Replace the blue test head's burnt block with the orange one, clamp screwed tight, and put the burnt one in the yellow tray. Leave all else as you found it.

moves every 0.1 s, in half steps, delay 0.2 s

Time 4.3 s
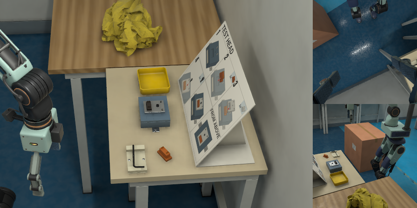C544 R436760457500600499513500599138e372643495

hold
B501502500
B504506500
B509511500
B513517500
B517522500
B520527500
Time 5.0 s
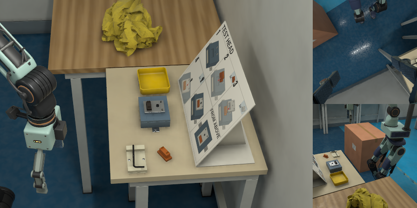C544 R439760460500600500513500599138e374643497

B524531500
B525533500
B526535500
B527536500
B527536500
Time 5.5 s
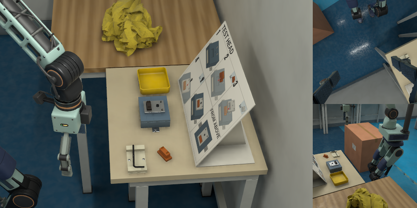C544 R453760474500600500513500599138e387643511

B526534500
B525533500
B523529500
B520526499
B516522499
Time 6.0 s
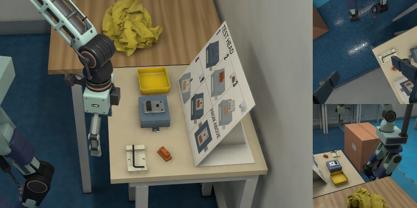C544 R468760489500600499513501599138e404643528

B512516500
B509511501
hold
hold
hold
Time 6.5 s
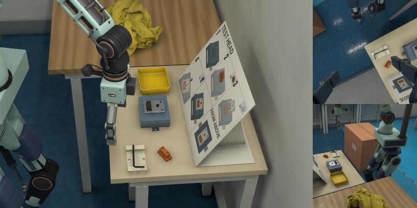C544 R478760499500600499513501599138e414643537

hold
hold
hold
R508508523500524500460
R518518549500552500460
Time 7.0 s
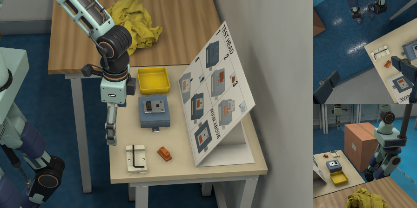C544 R478760499500600499513500599138e414643537

R528528571500574500460
R534532583500588500460
R536534593500596500460
R537534595500600500460
R537536595500602500460
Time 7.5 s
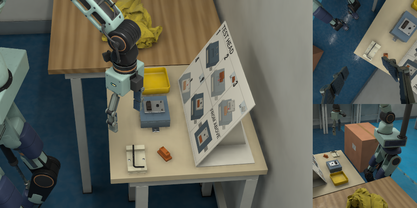C544 R484766515500600499567500575091e418644543

R536536593502600499460
R535536596502600499460
R536534593500598500500
R537534595500600500500e528538580
R536534593499600498500
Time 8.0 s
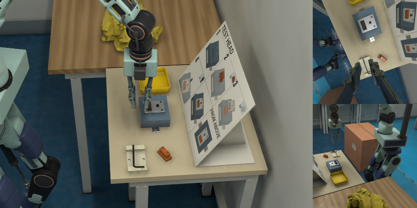C544 R494776541500600500599500490018e427650559

R535536596499600498500
R535538590500598500500
R531544582502592499500
R527548567501582497500
R518548544499564498500
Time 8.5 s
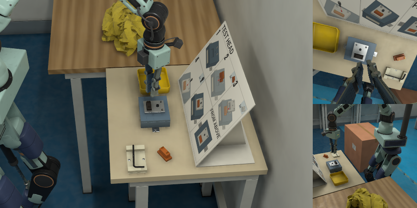C544 R504786566499600500552500414014e434663581

R509544524500544500500
R504526509502522499500
R502508504
hold
R500500500500500500500
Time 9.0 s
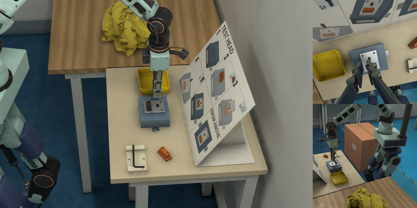C544 R507796575500600500511500401014e437674591

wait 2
R501514488
R506528480
R506536480
R506534484
R501530493
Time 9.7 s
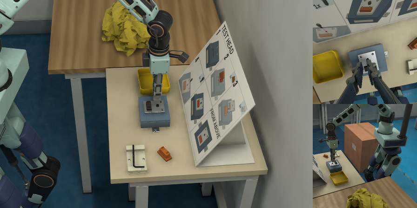C544 R507799573500600500511500401014e439676590

R501522497
hold
R499504498
hold
hold
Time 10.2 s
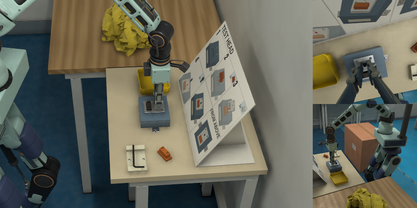C544 R508805571500600500511500401014e443679589

R502500499500500500486
hold
hold
hold
hold
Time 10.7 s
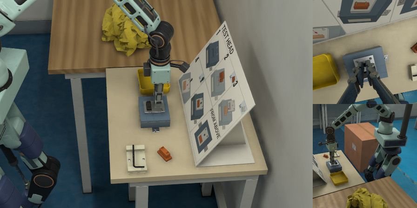C544 R508805571500600500511500401008e443679589

hold
R499500498499492498500
R499500498499452498500
R499500498500408500500
R499502498500388500500
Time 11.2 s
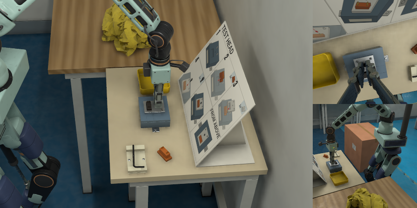C544 R508805571500600500518500402008e443679589

R499500498500384500500
R499500498500382500500
R499500498500384500500
R501500497500384500500
R500500496501382502500
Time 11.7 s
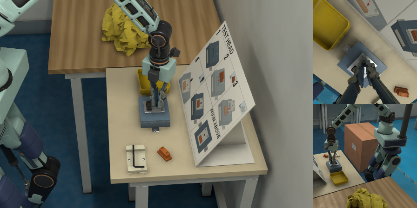C544 R508805571501600499594499466008e445674580

R500500496501384502500
R500500496500384500500
R500500496500384500500
R500500496500394500500
R500500496500432500500
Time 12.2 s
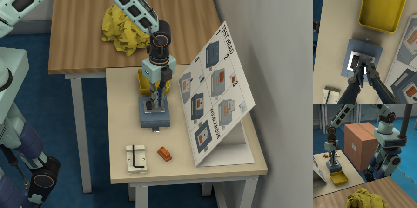C544 R508805571500600500574500568008e447672569

R501500497500476500500
hold
hold
R501500497500456500500
R499500498500410500500
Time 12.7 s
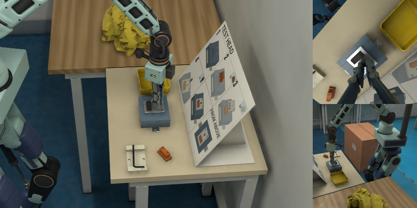C544 R508805571501600500540500592008e448671563

R500500500500392500500
R500500500500394500500
R500500500500392500500
R500500500501390502500
R500500500501390502500
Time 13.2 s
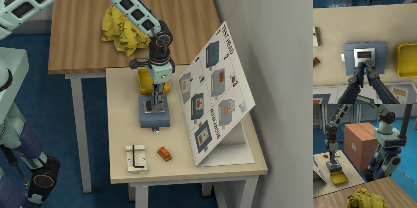C544 R508805571501600500460500591008e449671556

R500500500500392500500
R500500500500390500500
R500500500500392500500
R500500500501394502500
R500500500501394502500
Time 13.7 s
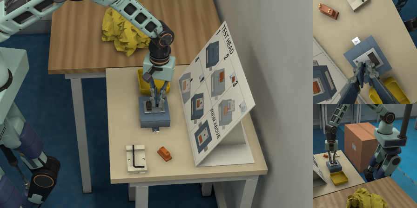C544 R508805572500600499401500512008e452673546

R497500499503392501500
R497500499502392499500
R497500499500390500500
R497500499501392502500
R497500499501392502500
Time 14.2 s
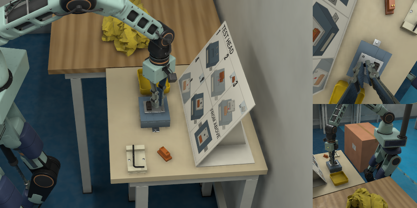C544 R508805572501600500437500422008e453676536

R497500499501398502500
R497500499500438500500
R497500499500478500500
hold
hold
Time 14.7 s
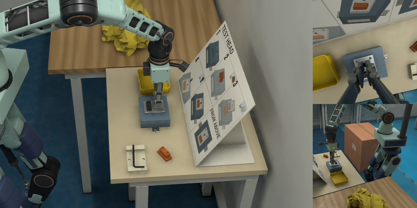C544 R508805572501600500511500401008e454681528

R497500499501502502510
R497500499501502502506
hold
hold
R501500502500510500500
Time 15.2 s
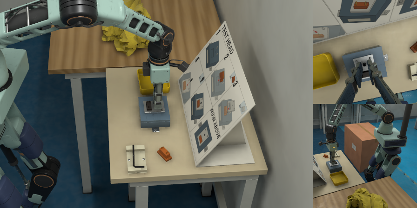C544 R508805572500600500511500401015e454681527

R503494501500550500500
R503488501500594500500
R500490500500614500500
R500496500500618500500
R500500500498622501500
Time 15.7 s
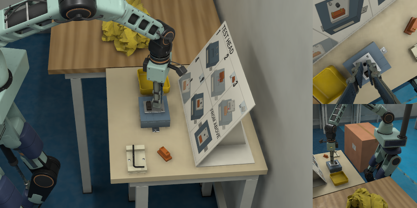C544 R508804572500600501465501406014e454679530

R500500500498622501500
R501500502500620500500
R500500500500618500500
R500500500500620500500
R498500501500620500500
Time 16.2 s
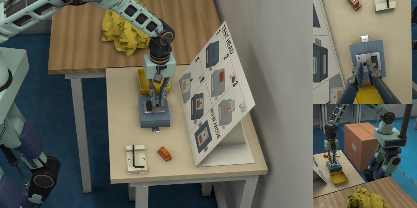C544 R508804572500600500400500491014e452673541

R500500500498620501500
R500498500498618501500
R500500500500622500500
R499500498500622500500
R500500500500618500500
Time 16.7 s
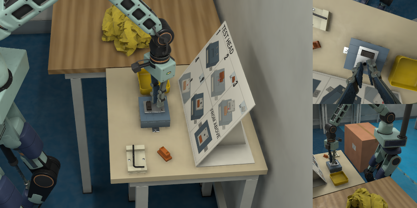C544 R508804572500600500450500586014e449671553

R500500500500620500500
R500500500500620500500
R500500500500620500500
R500500500498618501500
R500500500498620501500
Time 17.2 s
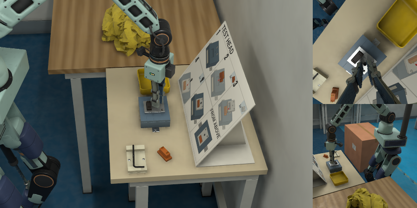C544 R508804571500600500556499583014e447670564

R500500500500618500500
R500500500500618500500
R500500500500618500500
R500502500500618500500
R499504498500620500500
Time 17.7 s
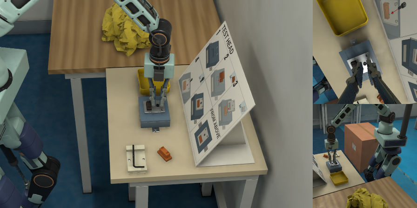C544 R508803571500600500599500486014e445672575

R500506500500620500500
R500508500501620502500
R500510500501612502500
R500506500498570501500
hold
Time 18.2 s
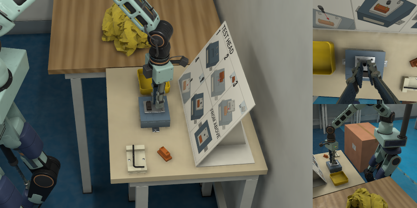C544 R508805571500600501531501405014e443677586

hold
hold
hold
R500500500500500500486
hold
hold
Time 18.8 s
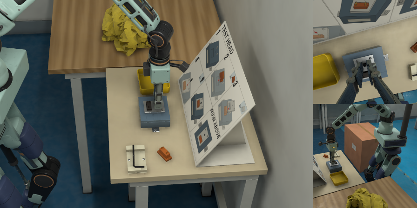C544 R508805571500600500511500401014e442679589

hold
hold
hold
R502500499500492500500
R500500500500450500500
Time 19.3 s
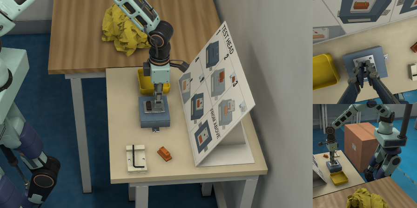C544 R508805571500600500511500401008e442679589

R500500500500406500500
R500500500502384499500
R500500500502378499500
R500500500502380499500
R500500500500382500500
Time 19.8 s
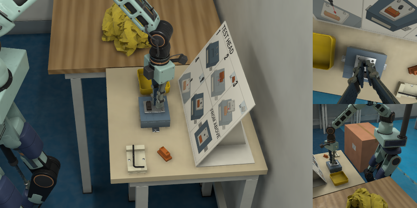C544 R508805571500600500564500423008e444676584

R500500500500382500500
R500500500500380500500
R500500500503380501500
R500500500503378501500
R500500500500382500500
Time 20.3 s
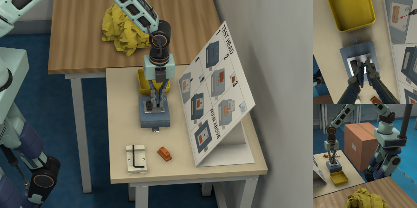C544 R508805571501600499597500524008e446672573

R500500500500380500500
R500500500500380500500
R500500500501380502500
R500500500501380502500
R497500499501382502500
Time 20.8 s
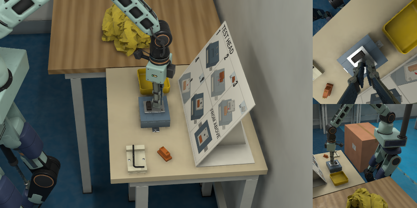C544 R508805571501600500521500598008e448671561

R497500499502382499500
R499500498502378499500
R500500500501378502500
R500500500501382502500
R500500500500380500500
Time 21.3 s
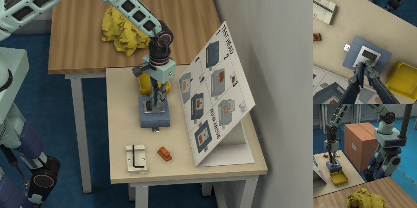C544 R508805572501600500428501569008e451672550

R500500500500380500500
R500500500500382500500
R500500500502382499500
R500500500503380501500
R500500500501380502500
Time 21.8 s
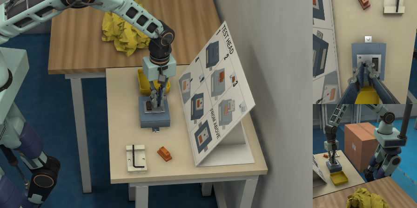C544 R508805572500600499411500455008e453675539

R500500500500380500500
R502500499502388499500
R502500499502430499500
R502500499500474500500
hold
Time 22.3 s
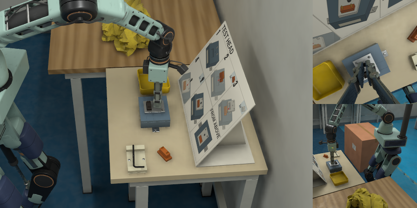C544 R508805572500600500499500400008e454681528

hold
R502500499500502500510
R502500499500502500506
hold
hold
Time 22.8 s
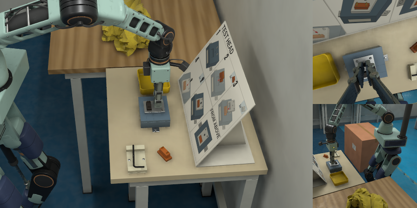C544 R508805572500600500511500401010e454681527

R498502501500508500500
R498496501500550500500
R498490501500594500500
R500490500500616500500
R500496500500620500500
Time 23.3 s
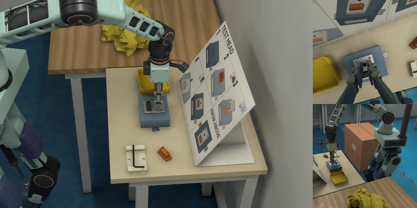C544 R508805572500600500495500400014e454680529

R500498500500620500500
R500500500500618500500
R500500500500620500500
R500500500500622500500
R500498500500620500500
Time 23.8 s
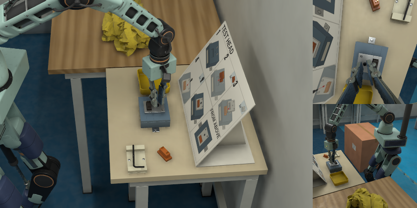C544 R508803572500600500409500458014e452674539

R498500501498618501500
R501500502498620501500
R501500502500618500500
R500500500500622500500
R499500498500618500500
